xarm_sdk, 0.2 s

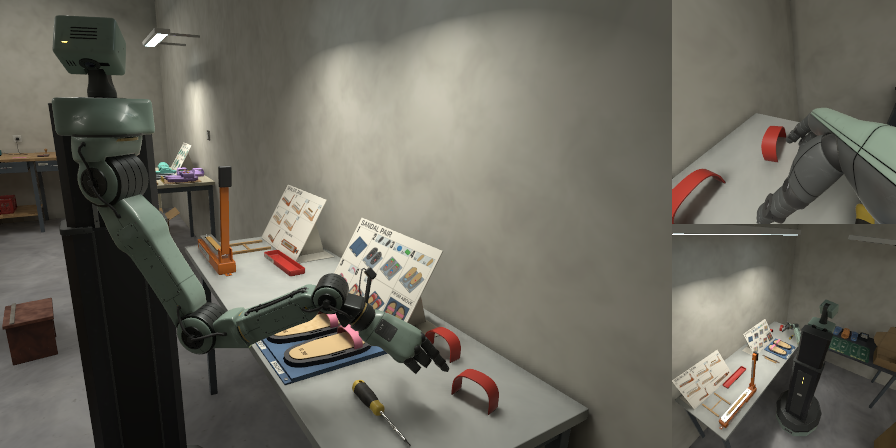R 533 564 98, -14 66 -74, 98 19 -1, 74, tips 20 -7 149, 20 119 150, 8 53 90, -13 48 79. Base. Camera 1203 -54 644, -84 48 -26, 50 87 1
arm.set_servo_cartesian([533.5, 564.1, 97.8, -179.5, -42.4, 100.9])
arm.set_gripper_position(547)
arm.move_thumb(19.7, -7.2, 148.8)
arm.move_index(19.6, 119.4, 150.2)
arm.move_middle(8.0, 52.7, 89.5)
arm.move_ring(-13.3, 48.1, 79.5)
base.move(0.0, 0.0, 0.0)

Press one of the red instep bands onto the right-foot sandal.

arm.set_servo_cartesian([580.2, 582.2, 92.7, -180.1, -42.2, 102.9])
arm.set_gripper_position(543)
arm.move_thumb(19.8, -6.5, 148.8)
arm.move_index(19.7, 118.7, 150.2)
arm.move_middle(8.0, 52.4, 89.1)
arm.move_ring(-13.3, 48.3, 79.0)
